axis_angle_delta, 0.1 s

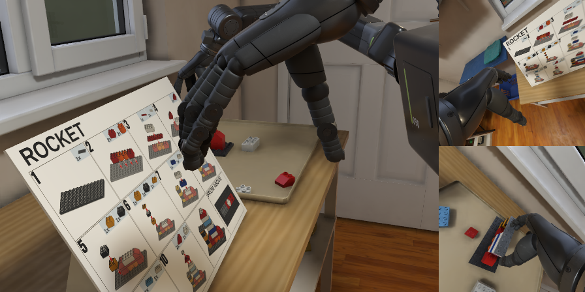R 579 -357 135, -13 2 -99, 97 -19 -13, 81, tips 15 -1 125, 24 96 126, 7 95 125, -10 40 66, -21 39 59. L 400 423 278, 0 0 -100, -100 0 0, 96, tips 15 12 123, 21 -106 124, 4 -106 125, -13 -107 122, -28 -104 102. Base. Camera 400 788 406, 10 -94 -32, -99 -10 -3

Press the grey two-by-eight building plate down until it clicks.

right position: 0.0 -0.1 -1.9; rotation: -0.22 -0.97 -0.03 0.5; gripper: 8.2; thumb: 0.0 0.0 0.0; index: 0.0 -0.1 -0.1; ring: 0.0 0.0 0.0; little: 0.0 0.0 0.0
left position: -0.1 0.0 0.0
base: 0.0 0.0 0.0
